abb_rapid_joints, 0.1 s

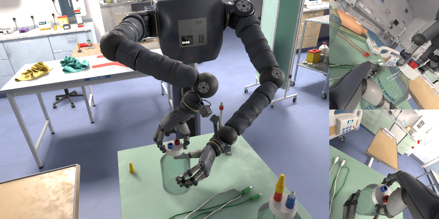R joints 91 18 -110 80 80 -104 156, 555 -166 171, 0 1 -100, -8 -100 -1, 51, tips 16 14 124, 24 79 125, 6 80 125, -9 41 57, -21 40 52. L joints 48 12 -89 65 73 12 63, 558 -157 81, -7 -96 -26, -100 7 -1, 94, tips 15 11 123, 21 -99 126, 4 -98 125, -12 -96 122, -27 -92 108. Torso joints 770. Base. Camera 1173 -233 652, -87 7 -48, 12 99 -8
T_ROB_R: MoveAbsJ [90.9,18.1,-110.1,80.3,79.7,-104.2,156.4], vmax, fine, tool0;
T_ROB_R: g_MoveTo 50.9;
T_ROB_R: Set_thumb [15.8,13.8,124.4];
T_ROB_R: Set_index [23.9,79.4,125.2];
T_ROB_R: Set_middle [5.9,80.0,125.2];
T_ROB_R: Set_ring [-9.5,40.7,57.2];
T_ROB_R: Set_little [-21.1,39.7,52.1];
T_ROB_L: MoveAbsJ [47.9,12.1,-89.2,64.6,72.7,12.1,63.1], vmax, fine, tool0;
T_ROB_L: g_MoveTo 94.4;
T_ROB_L: Set_thumb [14.5,11.1,123.3];
T_ROB_L: Set_index [20.7,-98.5,125.5];
T_ROB_L: Set_middle [4.2,-98.1,125.3];
T_ROB_L: Set_ring [-12.5,-96.3,122.1];
T_ROB_L: Set_little [-27.2,-92.4,108.0];
Set_torso [770.4];
Set_base [0.0,0.0,0.0];

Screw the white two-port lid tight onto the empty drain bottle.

T_ROB_R: MoveAbsJ [91.8,15.1,-112.7,72.5,89.8,-105.4,165.7], vmax, fine, tool0;
T_ROB_R: g_MoveTo 36.0;
T_ROB_R: Set_thumb [16.3,36.2,121.1];
T_ROB_R: Set_index [22.4,67.8,123.5];
T_ROB_R: Set_middle [5.5,69.5,123.1];
T_ROB_R: Set_ring [-10.5,41.5,56.4];
T_ROB_R: Set_little [-21.1,40.7,51.3];
T_ROB_L: MoveAbsJ [47.8,12.1,-88.9,64.8,73.1,11.8,62.6], vmax, fine, tool0;
T_ROB_L: g_MoveTo 79.3;
T_ROB_L: Set_thumb [13.8,-10.3,127.4];
T_ROB_L: Set_index [20.0,-86.0,127.3];
T_ROB_L: Set_middle [4.3,-88.7,125.2];
T_ROB_L: Set_ring [-11.9,-93.0,121.9];
T_ROB_L: Set_little [-27.5,-94.0,108.0];
Set_torso [769.5];
Set_base [-0.1,0.0,0.0];
